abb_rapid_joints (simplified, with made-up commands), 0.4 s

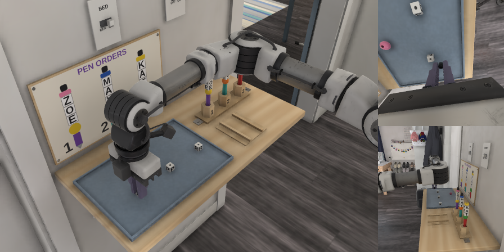R joints 1 94 -86 96 -86 93 4, 603 387 48, 0 0 -100, -100 -2 0, 12. Torso joints 559. Camera 170 684 670, 52 -56 -65, -73 -68 -1
MoveAbsJ [1.5,94.0,-86.1,96.2,-85.6,93.4,3.9], v10, fine, tool0;
g_MoveTo 12.0;
Set_torso [559.3];

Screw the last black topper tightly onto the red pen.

MoveAbsJ [16.9,95.9,-80.6,107.8,-81.3,97.2,-18.2], v300, fine, tool0;
g_MoveTo 8.6;
